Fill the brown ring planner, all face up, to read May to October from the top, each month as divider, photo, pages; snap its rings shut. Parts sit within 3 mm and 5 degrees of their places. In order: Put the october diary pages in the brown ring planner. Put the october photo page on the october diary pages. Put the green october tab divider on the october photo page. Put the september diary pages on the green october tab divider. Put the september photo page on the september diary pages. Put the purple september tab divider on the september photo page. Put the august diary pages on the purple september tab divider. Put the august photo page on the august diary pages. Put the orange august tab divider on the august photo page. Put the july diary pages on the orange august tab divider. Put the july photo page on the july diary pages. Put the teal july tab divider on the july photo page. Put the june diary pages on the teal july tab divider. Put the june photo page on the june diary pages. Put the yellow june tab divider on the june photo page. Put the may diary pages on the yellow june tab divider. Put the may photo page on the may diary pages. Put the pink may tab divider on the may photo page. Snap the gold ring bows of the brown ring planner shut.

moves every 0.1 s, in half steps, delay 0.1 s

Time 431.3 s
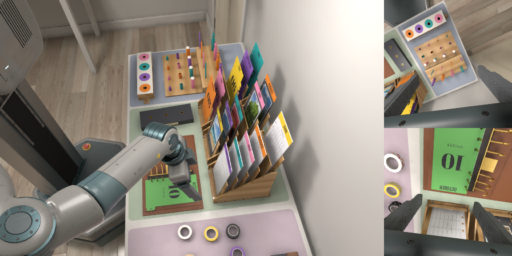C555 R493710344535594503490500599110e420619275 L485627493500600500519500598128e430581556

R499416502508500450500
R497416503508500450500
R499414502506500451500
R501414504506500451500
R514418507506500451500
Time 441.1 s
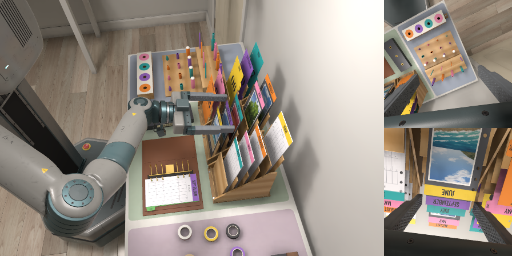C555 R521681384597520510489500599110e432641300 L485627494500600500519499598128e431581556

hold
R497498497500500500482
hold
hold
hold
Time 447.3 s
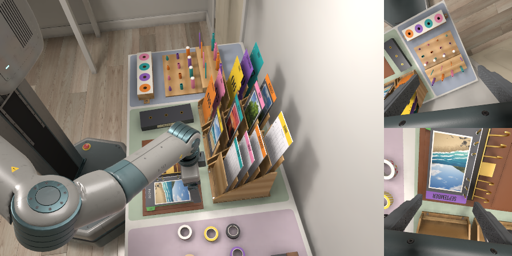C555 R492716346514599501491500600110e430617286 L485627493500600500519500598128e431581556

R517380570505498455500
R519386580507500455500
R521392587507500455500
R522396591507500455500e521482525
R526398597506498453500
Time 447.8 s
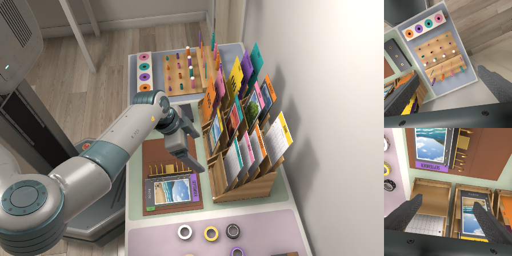C555 R497693363545589505490500600110e431610286 L485627494500600500519499598128e431581556

R528402598504500453500
R532408603504500453500
R534410605507500455500e543510569
R539416608507498455500e545510577
R541418607506498453500e545514583
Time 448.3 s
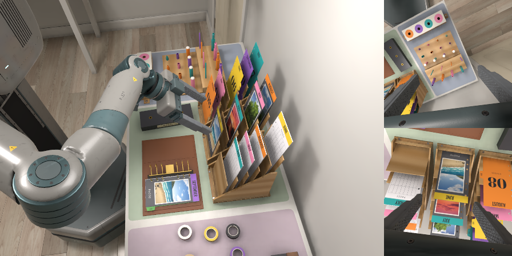C555 R504674384571570507490500600110e439610298 L485627494500600500519499598128e431581556

R548426609504500453500e546522595
R554430610506500453500e543526598
R564440609506500453500e539528601
R573454605506500453500e533534601
R585470595504500453500e525548603
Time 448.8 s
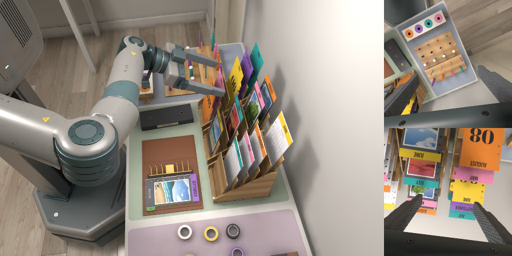C555 R516661407590543509490500599110e448614318 L485627494500600500519499598128e431581556

R593486585505500455500e518554599
R589506563503498466500e511550580
R582518542502498477500e506538561
R563524520
R546522509
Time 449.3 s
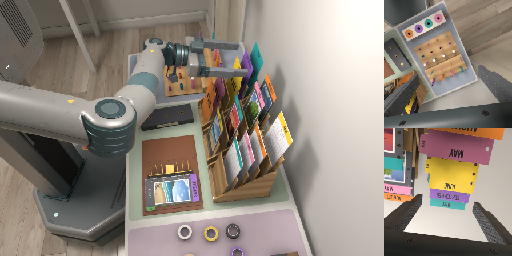C555 R535661421597521510490500599110e451623334 L485627494500600500519499598128e431581556

R525516502
hold
hold
hold
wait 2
R497498497500500500482
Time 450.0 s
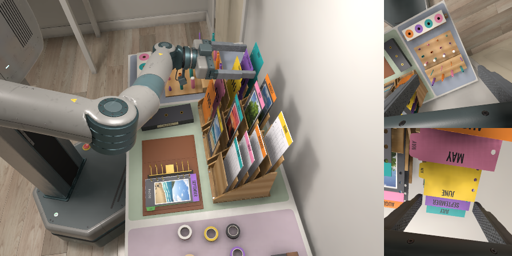C555 R538663421597521511489500599110e450624335 L485627494501600500519499598128e431581556

hold
hold
hold
R499490498
R504452499e506470500
R510406499500500500497e512438499
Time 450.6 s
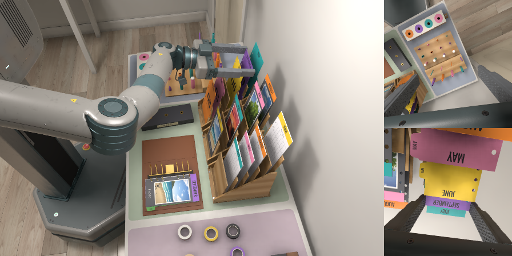C555 R538662421597521511489500599094e451624335 L485627494500600500519499598128e431581556

R515370500e514414496
R515356502e512408497
R517352502e508406498
R514354498e506410498
R508358490e499410488
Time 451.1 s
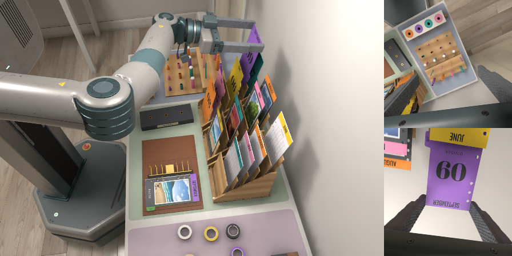C555 R542634422597521511489500599094e453605334 L485627494500600500519499598128e431581555

R496370476501500502500e494414477
R474408447499500513500e484420448
R455452417497500526500
R441504396495500536500
R436544391496500540500e468480403
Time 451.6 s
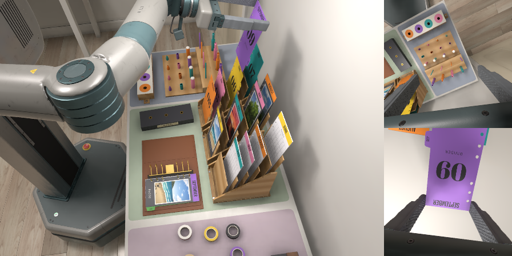C555 R537617410594532510489500599094e449589322 L485627494500600500519500598128e431582555

R435574395496500540500e467494407
R436590401496500540500
R437600405494500541500
R440604408495502543500
R441606410495502543500e468516436
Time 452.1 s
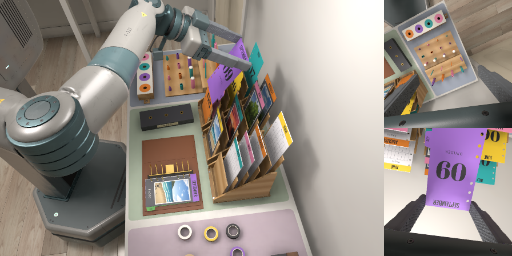C555 R525635390581558509489500599094e442589304 L485627494500600500519500598128e431581556

R442606414496500540500e471520444
R442608416496500540500e472522448
R441608418496500540500e473528451
R442612420496500540500e474530457
R442614422494500541500
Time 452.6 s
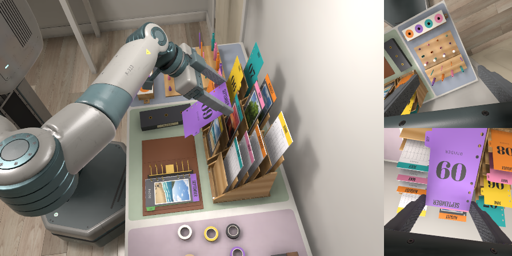C555 R513658373561579507490500599094e436594292 L485627493500600500519499598128e431581556

R445614426494500541500
R446612428497500542500
R446616428497502542500
R446616429496502540500e491542488
R447618433494500541500e494540493
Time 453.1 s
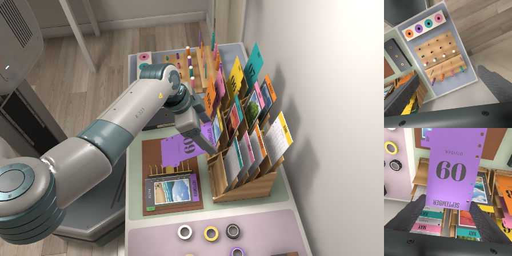C555 R502682358535593504490499600094e431603286 L485627493501600500519499598128e431581556

R450618437496500540500
R453620440496500540500
R457620445496500538500
R463610456495500535500
R471596468497500528500
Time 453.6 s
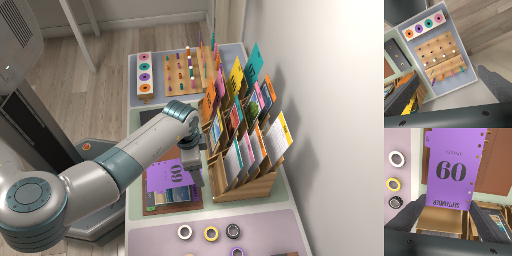C555 R493707346508600501490500599094e431613287 L485627493501600500519499598128e431581556

R480574480e513538526
R487554489e509528518
R495530495499500502500e506516513
hold
hold
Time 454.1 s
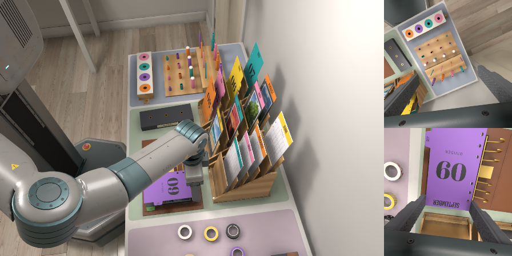C555 R491719343500600500490500600094e433619290 L485627494501600500519499598128e430581556

R498498499
R498498499
hold
R498500499
R496506499501500498500
R496514499
R496520499
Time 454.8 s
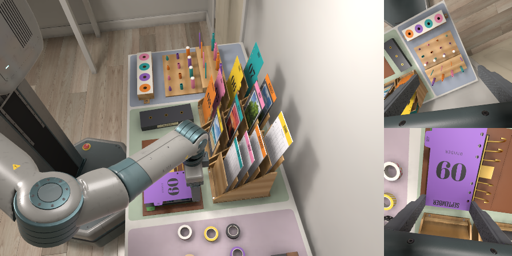C555 R491720344500600500490500600094e432620290 L485627494500600500519499598128e431581556

R498522499
R498522499
R498522499
R498522499
R498518499
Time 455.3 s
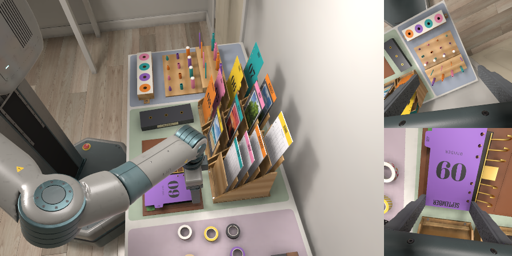C555 R491725343500600500490500600094e432623290 L485627494500600500519499598128e431581556

hold
hold
hold
R498500499500500500516
hold
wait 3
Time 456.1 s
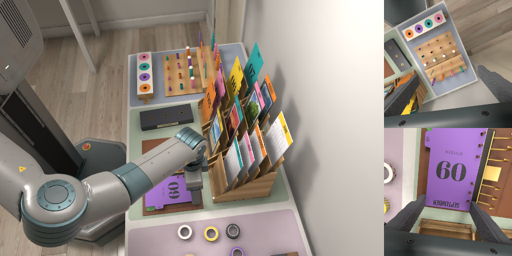C555 R491726344500600500490500599100e432624291 L485627494500600500519499598128e431581556

hold
R499494498501500498500
R504466499502500483500
R508432500504500468500e473460451
R513404501505500455500
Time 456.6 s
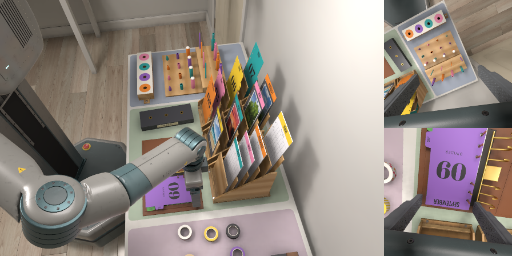C555 R491724343505600501490500600110e430622287 L485627493500600500519500598128e431581556

R513394503506500451500
R516392504506500451500
R520392505506500451500
R524392504506500451500e457478454
R526392505506500451500e461484461
